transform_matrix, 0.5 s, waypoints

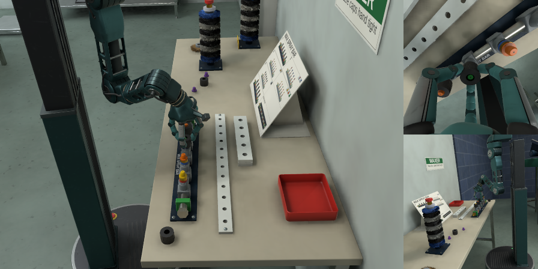R 267 -166 117, 0 0 -100, -98 -21 0, 33, tips 0 -25 152, 21 12 152, -22 13 152. Base. Camera 138 -1230 895, 14 80 -58, 98 -20 -3
matrix: 0.212 -0.977 0.002 0.267 -0.977 -0.212 -0.004 -0.166 0.004 -0.001 -1.000 0.117; gripper: 0.033; thumb: 0.000 -0.025 0.152; index: 0.021 0.012 0.152; middle: -0.022 0.013 0.152
base: 0.000 0.000 0.000

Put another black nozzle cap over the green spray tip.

matrix: 0.212 -0.977 0.003 0.267 -0.977 -0.212 -0.004 -0.166 0.004 -0.002 -1.000 0.107; gripper: 0.018; thumb: 0.000 -0.016 0.148; index: 0.009 0.004 0.146; middle: -0.010 0.004 0.146
